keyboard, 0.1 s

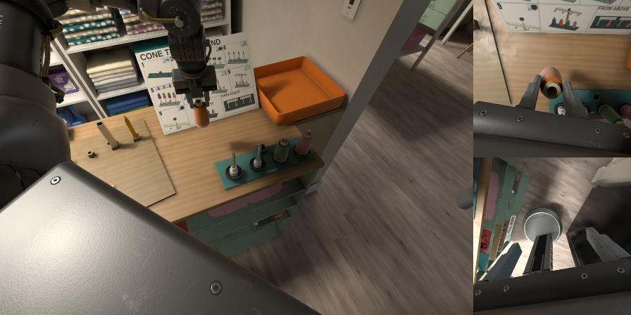R 346 256 91, 0 100 0, 87 0 -49, 110. L -114 447 527, -4 98 20, 98 0 18, 36. Base. Head 29 54. Camera 1524, 0 81 58, 100 0 0

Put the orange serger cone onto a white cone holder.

L> d22 r5 s9 x10
